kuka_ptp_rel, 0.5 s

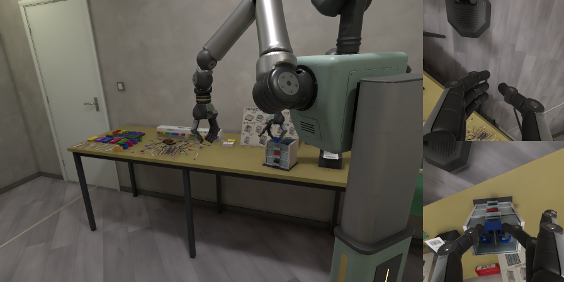R joints 103 22 -120 84 -69 8 123, 604 -179 197, 6 -10 -99, 88 47 1, 31, tips 0 -26 145, 23 91 139, 0 22 146, -23 91 138. L joints 153 -16 146 133 30 26 80, 398 332 334, 1 1 -100, -1 100 1, 15, tips 0 17 144, 23 -15 146, 0 -16 146, -23 -15 146. Torso joints 835. Base. Camera -520 694 659, 87 -37 -32, -40 -91 -4

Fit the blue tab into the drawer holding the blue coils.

R: PTP_REL {A1 -0.30, A2 0.22, A3 -0.13, A4 -0.09, A5 0.25, A6 -0.26, A7 -0.24}
R: GRIP(16.0)
L: GRIP(16.0)
